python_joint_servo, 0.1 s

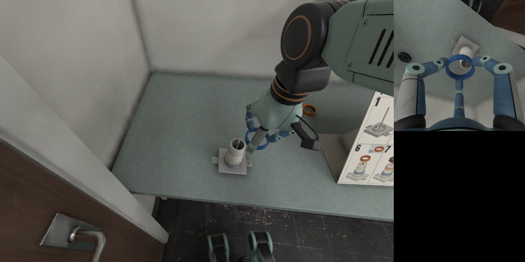R joints -7 -21 120 -1 64 -72, 302 33 1006, 8 2 -100, 19 98 3, 53, tips 0 -32 146, 31 18 146, -31 18 146. Torso joints 124. Base. Camera 63 204 1365, 60 -4 -80, -8 -100 0
arm.servo_j([-0.119, -0.360, 2.092, -0.022, 1.117, -1.255])
arm.gripper.move(0.053)
arm.move_thumb(0.000, -0.032, 0.146)
arm.move_index(0.031, 0.018, 0.146)
arm.move_middle(-0.031, 0.018, 0.146)
torso.move(0.124)
base.move(0.000, 0.000, 0.000)

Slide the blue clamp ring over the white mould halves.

arm.servo_j([-0.193, -0.293, 2.053, -0.037, 1.084, -1.176])
arm.gripper.move(0.038)
arm.move_thumb(0.000, -0.023, 0.143)
arm.move_index(0.017, 0.010, 0.142)
arm.move_middle(-0.017, 0.010, 0.141)
